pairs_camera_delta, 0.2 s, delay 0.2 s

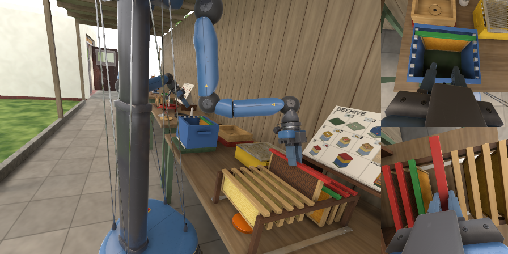R 403 135 680, 5 99 -10, -94 2 -34, 19. L -27 -158 1270, 56 74 37, 22 30 -93, 36. Base. Camera 1227, 9 -95 -29

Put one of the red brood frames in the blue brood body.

R: position x=+11 y=-95 z=-18 rotation rx=+0.2 ry=-2.4 rz=-0.7 grip=-19 | L: position x=+0 y=+0 z=+0 | base forward=+0 left=+0 turn_left=+0.0
